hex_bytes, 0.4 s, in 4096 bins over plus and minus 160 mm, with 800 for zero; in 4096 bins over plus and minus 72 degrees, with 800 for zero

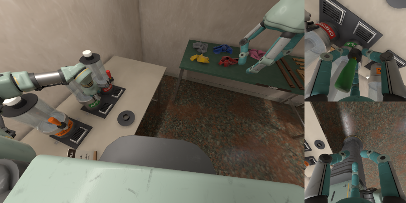R 286 174 257, 0 100 0, 50 0 -87, 32, tips 0 -24 147, 21 12 146, -21 12 146. L -375 523 433, -20 95 25, 61 32 -73, 35, tips 0 27 146, 22 -13 147, -21 -12 146. Base. Camera 1526, 0 81 59, 100 0 0

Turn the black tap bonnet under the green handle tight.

80A7FB804800800800C6880080080080080080080080080081B7FB7FE80768B3D1B4E80080D8018227F17F97D27F0801800800800
